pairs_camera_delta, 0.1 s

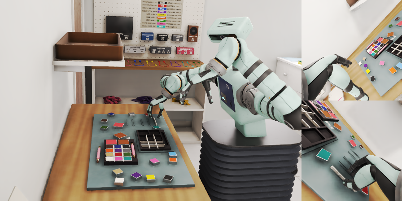R 23 81 1630, -5 95 32, -99 -1 -14, 19, tips 13 23 104, 18 55 105, 4 55 105. L 154 2 1072, -5 95 31, 99 0 15, 81, tips 13 10 103, 18 -89 104, 3 -90 105. Base. Camera 626, 5 -95 -31

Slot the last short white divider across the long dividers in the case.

R: position x=-1 y=+7 z=+2 rotation rx=+0.1 ry=+0.0 rz=+0.0 grip=-4 thumb thumb_x=+0 thumb_y=+2 thumb_z=+0 index index_x=+0 index_y=-3 index_z=+0 middle middle_x=+0 middle_y=-3 middle_z=+0 | L: position x=-2 y=+9 z=+6 rotation rx=-0.1 ry=+0.0 rz=+0.0 thumb thumb_x=+0 thumb_y=-2 thumb_z=+1 index index_x=+0 index_y=+2 index_z=+1 middle middle_x=+0 middle_y=+3 middle_z=+0
